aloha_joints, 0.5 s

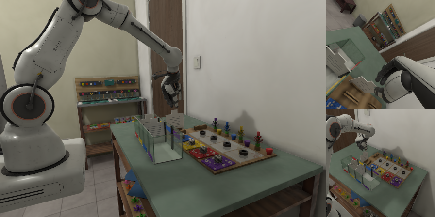R joints -17 25 93 34 50 -123, 669 300 180, 34 0 -94, -1 100 0, 14, tips 21 49 176, 34 84 178, 9 84 178, -14 57 94, -30 55 85. Torso joints 515. Base. Camera 229 -618 353, 37 91 -19, 92 -38 -4
[-0.297, 0.435, 1.619, 0.591, 0.872, -2.150, 0.11, 0.021, 0.049, 0.176, 0.034, 0.084, 0.178, 0.009, 0.084, 0.178, -0.014, 0.057, 0.094, -0.030, 0.055, 0.085, 0.515, 0.000, 0.000, 0.000]

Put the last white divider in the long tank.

[-0.310, 0.468, 1.642, 0.655, 0.817, -2.189, 0.11, 0.021, 0.049, 0.176, 0.034, 0.084, 0.178, 0.009, 0.084, 0.178, -0.014, 0.057, 0.094, -0.030, 0.055, 0.085, 0.515, 0.000, 0.000, 0.000]
